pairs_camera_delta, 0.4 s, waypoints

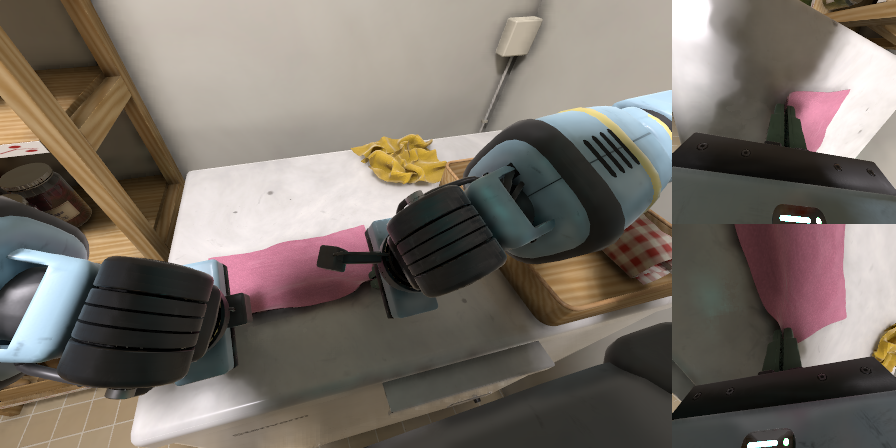R 64 83 419, -11 33 94, -22 -93 30, 2. L -148 131 379, -10 33 94, -23 -93 30, 3. Base. Camera 390, 0 -67 -74

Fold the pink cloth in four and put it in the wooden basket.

R: position x=+1 y=+3 z=-8 rotation rx=-3.1 ry=+0.5 rz=-0.4 grip=+21 | L: position x=+2 y=+3 z=-7 rotation rx=-3.7 ry=+0.4 rz=-0.7 grip=+20 | base forward=+0 left=+0 turn_left=+0.0
